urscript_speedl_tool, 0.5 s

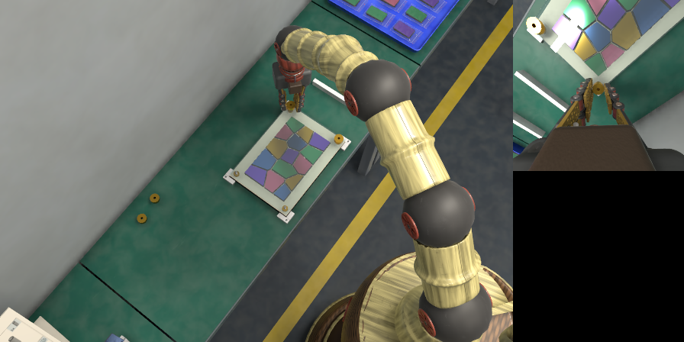R 49 1458 809, 0 100 -1, -98 0 -19, 24. Base. Camera 1520, -3 92 39, 100 3 0

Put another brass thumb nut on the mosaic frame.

speedl(in_tool([-0.001, 0.001, 0.008, 0.00, 0.00, 0.00]), a=5)
rq_move(216)
set_base([0.000, 0.000, 0.000])
